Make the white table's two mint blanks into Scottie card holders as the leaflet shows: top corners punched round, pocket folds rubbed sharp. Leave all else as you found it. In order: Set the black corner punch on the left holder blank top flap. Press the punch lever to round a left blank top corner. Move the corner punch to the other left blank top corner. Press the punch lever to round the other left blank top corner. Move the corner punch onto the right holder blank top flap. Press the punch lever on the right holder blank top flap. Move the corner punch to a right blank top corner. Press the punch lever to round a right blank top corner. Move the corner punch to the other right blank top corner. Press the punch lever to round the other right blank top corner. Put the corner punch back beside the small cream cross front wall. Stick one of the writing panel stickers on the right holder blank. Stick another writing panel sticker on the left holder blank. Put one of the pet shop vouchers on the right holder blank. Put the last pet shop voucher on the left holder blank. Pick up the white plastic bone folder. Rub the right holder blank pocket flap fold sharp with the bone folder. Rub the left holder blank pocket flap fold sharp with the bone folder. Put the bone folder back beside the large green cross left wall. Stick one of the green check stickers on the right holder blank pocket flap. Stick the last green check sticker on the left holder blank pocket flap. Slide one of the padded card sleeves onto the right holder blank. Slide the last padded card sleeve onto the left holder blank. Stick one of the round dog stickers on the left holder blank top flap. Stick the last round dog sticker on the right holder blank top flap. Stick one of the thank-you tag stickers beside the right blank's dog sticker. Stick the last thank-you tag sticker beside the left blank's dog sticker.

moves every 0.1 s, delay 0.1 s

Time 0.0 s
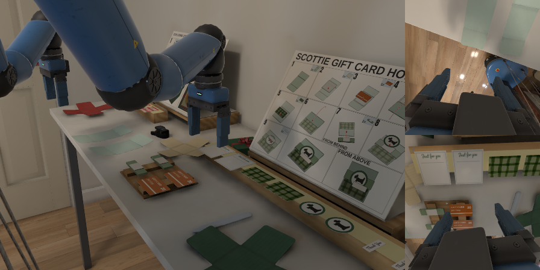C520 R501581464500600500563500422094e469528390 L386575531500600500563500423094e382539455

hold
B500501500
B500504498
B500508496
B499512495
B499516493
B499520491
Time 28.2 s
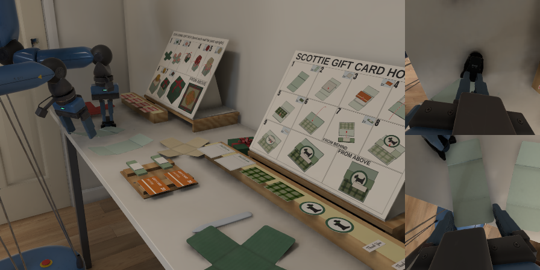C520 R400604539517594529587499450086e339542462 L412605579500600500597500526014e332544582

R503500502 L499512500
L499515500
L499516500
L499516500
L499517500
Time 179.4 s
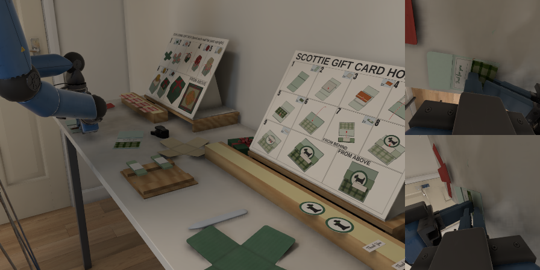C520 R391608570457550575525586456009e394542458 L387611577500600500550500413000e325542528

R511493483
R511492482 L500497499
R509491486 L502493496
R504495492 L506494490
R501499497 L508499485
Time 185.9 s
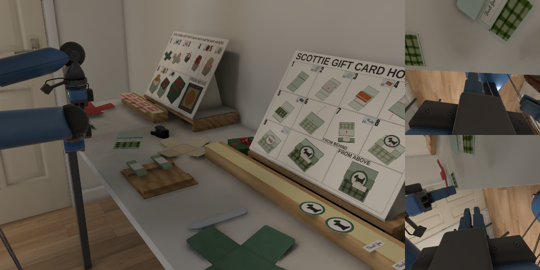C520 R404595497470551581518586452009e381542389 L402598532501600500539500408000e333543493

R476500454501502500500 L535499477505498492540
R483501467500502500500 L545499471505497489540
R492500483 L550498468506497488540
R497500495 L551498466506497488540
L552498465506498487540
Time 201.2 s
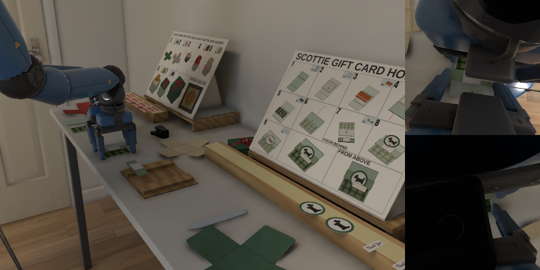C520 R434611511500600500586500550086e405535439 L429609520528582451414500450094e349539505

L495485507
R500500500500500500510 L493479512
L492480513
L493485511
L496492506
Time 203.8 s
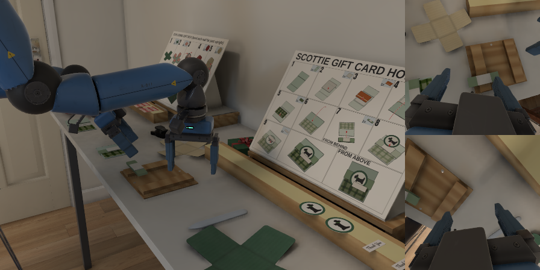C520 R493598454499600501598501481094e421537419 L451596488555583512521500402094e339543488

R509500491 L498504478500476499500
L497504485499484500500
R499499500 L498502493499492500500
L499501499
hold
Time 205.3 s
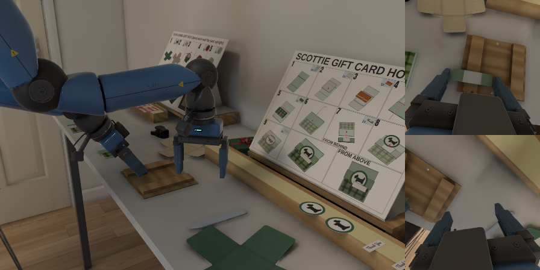C520 R497598451500600500597500477094e424536418 L453606480549582529551500414094e348541482

R500500500
L500500500
hold
hold
L500500500500500500496
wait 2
R487500494 L500480500
R476500489 L500463500
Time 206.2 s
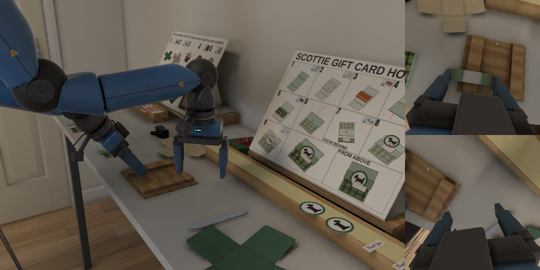C520 R497598451500600500597500477094e424536418 L453606480549582529551500414088e348541482

R481499492 L499473500
L498491500
hold
R501501500
hold
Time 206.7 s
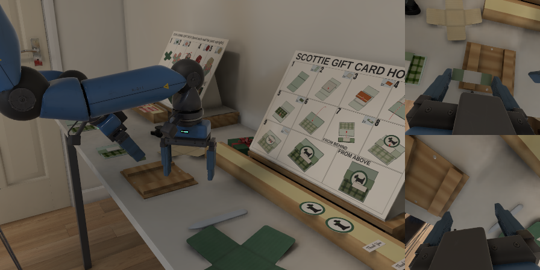C520 R490597448500600500597500477094e417539415 L452595480549582529551500414088e347541483

hold
B502501503
B507503511
B515506523
B522509534
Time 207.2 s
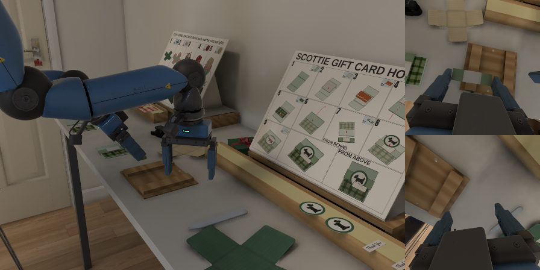C520 R490598451500600500598500478094e418539417 L452595482549582530552500415088e347541484

B527511541
B530512546
L500500502 B531512547
B528512543
B524510537
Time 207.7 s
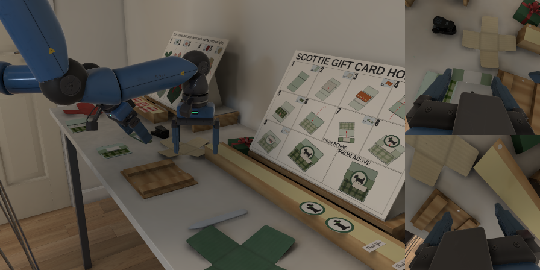C520 R494598485500600500600500492094e427539444 L452596511544582536563500423088e346541498

B518507528
B510504517
hold
hold
hold
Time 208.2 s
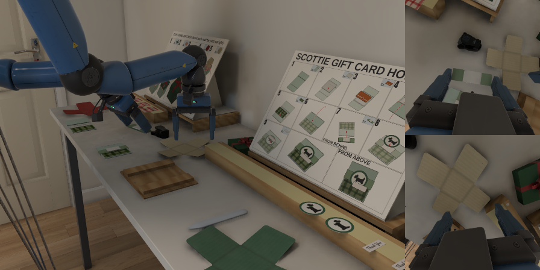C520 R492598510500600499600500503094e430539459 L448596532540582540571499430088e344541506

hold
hold
hold
R488500508500498500500 L491500509500506500500
R473500515500496500500 L479500516500513500500
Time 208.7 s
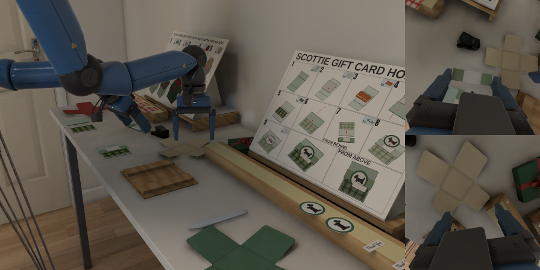C520 R492598509500600500600500503094e430539459 L448596531540582541571500430088e345541506

R458499523500494500500 L467500524500519500500
R448499530500493500500 L459499532500524500500
R446500531500493500500 L458500534500525499500
R449500531500493500500 L460501533500525499500
R451500529500493501500 L462501532501525500500
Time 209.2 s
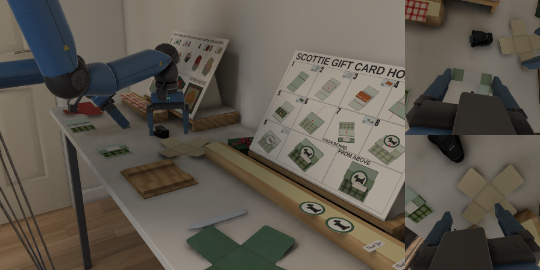C520 R469598523500600500599500514094e422541459 L430596545552582522541499409088e324544506

R452500528501493501500 L462500531501525500500
R450500529501493501500 L460500532501526501500
R446500532500492500500 L456500536501528501500
R444500534500492500500 L452500539500530501500
R443499535500492501500 L450501541500531501500
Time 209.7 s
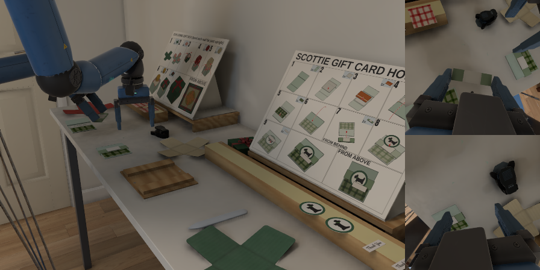C520 R441598539501600500596500527094e416541464 L408596563557582495492500400088e322544506

R443499535500492501500 L450501542500532501500
R444500534501492501500 L450501541500532501500
R444500534501492501500 L449500541500532501500
R444500534500492501500 L448500541501533502500
R449502530500493500500 L452500538501530502500
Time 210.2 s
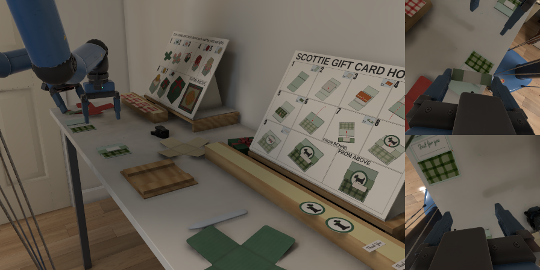C520 R413598556500600500592500540094e408536478 L383596584548581467442500418088e330540531

R461505523501494500500 L462500530500524502500
R476506514 L476500519500516502500
R491503505500499501500 L490500508
L498499501500502501500
R501499499
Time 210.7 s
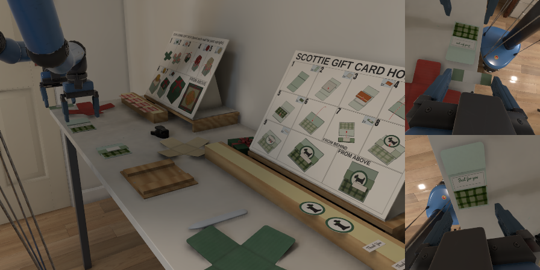C520 R392601569501600499587500549094e402529490 L362596600529582450413500450088e331530553

L501499500
hold
R500504501
R501512501501500500500
R501519500
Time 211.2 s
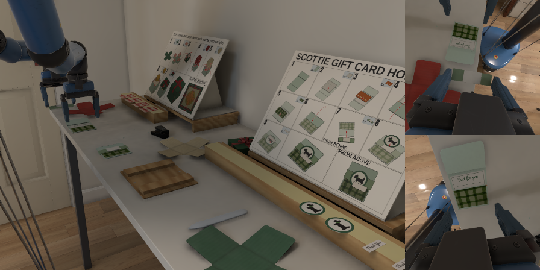C520 R392601568500600499587500549094e402529491 L363596600528582450413500450088e331530553

R501523499
R500520499
R500512500
R500505500
R500502500
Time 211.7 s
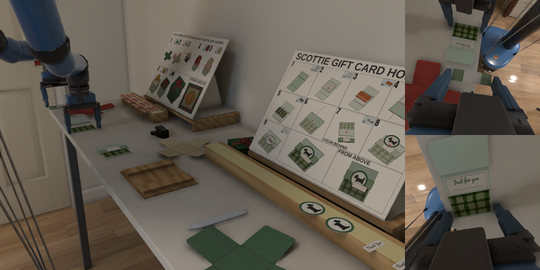C520 R392611568500600500587500549094e401527493 L363596600528582450413500450088e331530553

R500501500500500500489
hold
hold
hold
hold
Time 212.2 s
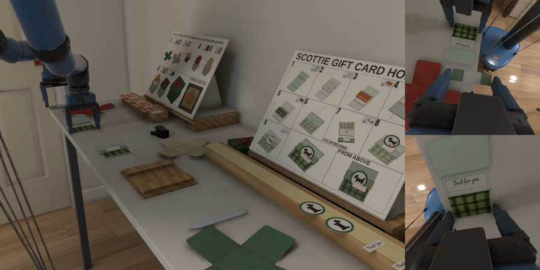C520 R392612569500600500587500549086e401527494 L363596600528582450413500450088e331530553

hold
R500499499500500500496
R500495499 L500501500
R500489500 L501507498
R500485500 L503514496501500500500
R500486499 L505521493
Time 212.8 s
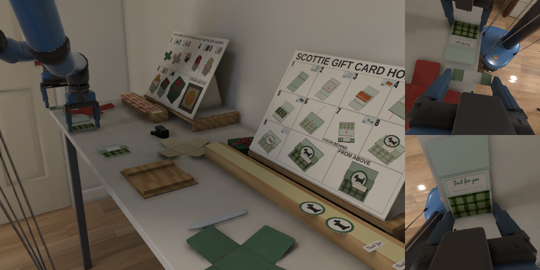C520 R392609569500600500587500549086e402528492 L363598600528582450413499450088e331530553

R500489499 L507525491
R500494500 L507519490
L507509489
L507502488
L506497488500501500500
